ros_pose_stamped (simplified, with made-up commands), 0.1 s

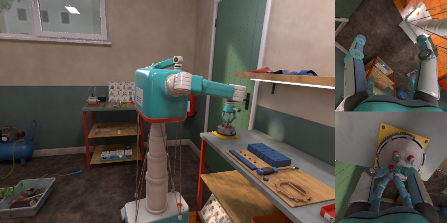R 523 -82 99, 0 0 -100, -80 60 0, 17, tips 0 -15 123, 15 0 123, 0 15 123, -15 0 123. L 299 363 330, 0 0 -100, 0 -100 0, 126, tips 0 73 123, 73 0 123, 0 -73 123, -73 0 123. Base. Camera -366 -1096 482, 36 90 -24, 93 -36 3
right_pose: {position: {x: 0.5232, y: -0.0818, z: 0.0992}, orientation: {x: -0.446, y: 0.895, z: -0.001, w: 0.001}}
right_gripper: {position: 0.0169}
right_thumb: {thumb_x: 0.0000, thumb_y: -0.0152, thumb_z: 0.1235}
right_index: {index_x: 0.0148, index_y: 0.0000, index_z: 0.1230}
right_middle: {middle_x: 0.0000, middle_y: 0.0151, middle_z: 0.1229}
right_ring: {ring_x: -0.0151, ring_y: 0.0000, ring_z: 0.1233}
left_pose: {position: {x: 0.2993, y: 0.3632, z: 0.3299}, orientation: {x: 1.000, y: -0.001, z: 0.000, w: 0.000}}
left_gripper: {position: 0.1261}
left_thumb: {thumb_x: 0.0000, thumb_y: 0.0727, thumb_z: 0.1231}
left_index: {index_x: 0.0728, index_y: 0.0000, index_z: 0.1231}
left_middle: {middle_x: 0.0000, middle_y: -0.0728, middle_z: 0.1231}
left_ring: {ring_x: -0.0728, ring_y: 0.0000, ring_z: 0.1231}
base: {forward: 0.0000, left: 0.0000, turn_left: 0.000}

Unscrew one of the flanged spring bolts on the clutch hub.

right_pose: {position: {x: 0.5229, y: -0.0820, z: 0.0998}, orientation: {x: -0.429, y: 0.903, z: 0.000, w: 0.000}}
right_gripper: {position: 0.0167}
right_thumb: {thumb_x: 0.0000, thumb_y: -0.0154, thumb_z: 0.1230}
right_index: {index_x: 0.0155, index_y: 0.0000, index_z: 0.1234}
right_middle: {middle_x: 0.0000, middle_y: 0.0155, middle_z: 0.1232}
right_ring: {ring_x: -0.0155, ring_y: 0.0000, ring_z: 0.1233}
left_pose: {position: {x: 0.2993, y: 0.3631, z: 0.3299}, orientation: {x: 1.000, y: -0.001, z: 0.000, w: 0.000}}
